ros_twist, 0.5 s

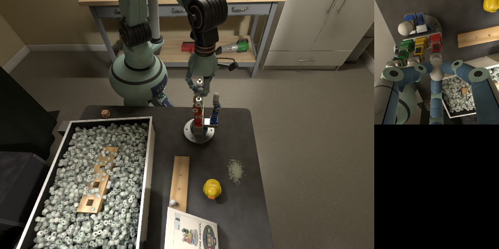R 414 -172 342, -4 -2 -100, -26 -97 3, 17, tips 0 -15 146, 14 8 146, -15 9 146. Base. Camera 640 -603 802, -34 49 -81, 86 51 -5

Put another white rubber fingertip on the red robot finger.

twist: {linear: {x: -0.014, y: -0.003, z: -0.023}, angular: {x: 0.00, y: 0.00, z: 0.00}}
gripper: {position: 0.002}
thumb: {thumb_x: 0.000, thumb_y: 0.000, thumb_z: 0.000}
index: {index_x: 0.000, index_y: 0.000, index_z: 0.000}
middle: {middle_x: 0.000, middle_y: 0.000, middle_z: 0.000}
cmd_vel: {linear: {x: 0.000, y: 0.000}, angular: {z: 0.000}}
